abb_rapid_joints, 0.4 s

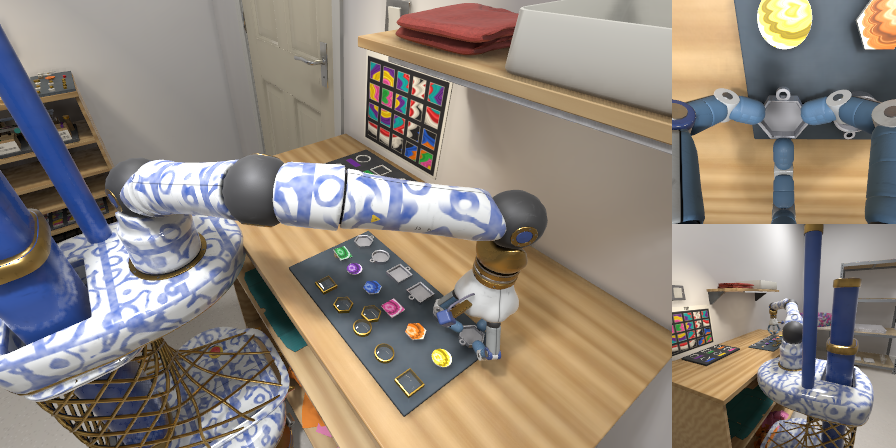R joints -109 -69 -126 47 -50 81 -95, 444 -501 23, 0 0 -100, 50 87 0, 32, tips 0 -25 133, 20 11 132, -20 11 133. Torso joints 437. Base. Camera 65 -678 556, 42 66 -63, 84 -55 -2
MoveAbsJ [-108.8,-68.6,-125.8,47.1,-49.9,80.9,-94.6], vmax, fine, tool0;
g_MoveTo 31.7;
Set_thumb [0.0,-24.8,132.5];
Set_index [20.4,11.4,132.5];
Set_middle [-20.4,11.4,132.6];
Set_torso [437.2];
Set_base [0.0,0.0,0.0];

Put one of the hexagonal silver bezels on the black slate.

MoveAbsJ [-105.0,-57.3,-126.2,67.6,-44.5,75.0,-65.4], vmax, fine, tool0;
g_MoveTo 16.8;
Set_thumb [0.0,-18.8,129.3];
Set_index [11.4,6.5,127.5];
Set_middle [-11.4,6.5,127.5];
Set_base [0.0,-0.1,0.0];
